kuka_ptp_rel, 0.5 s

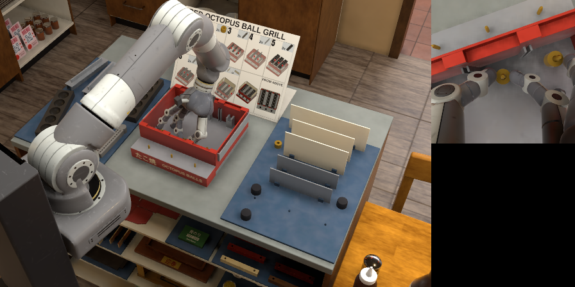R joints 5 61 19 85 -33 77 -84, 536 95 899, -48 4 -88, 18 98 -6, 18, tips 0 -22 176, 30 94 176, 0 19 178, -30 95 176. Torso joints 884. Base. Camera -349 -769 2146, 53 45 -72, 63 -77 -1

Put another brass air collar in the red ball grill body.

PTP_REL {A1 0.01, A2 -0.03, A3 0.01, A4 0.05, A5 0.01, A6 -0.03, A7 0.02}
GRIP(24.4)
SET_thumb({thumb_x 0.0, thumb_y -7.2, thumb_z 1.5})
SET_middle({middle_x 0.0, middle_y 11.2, middle_z 2.8})
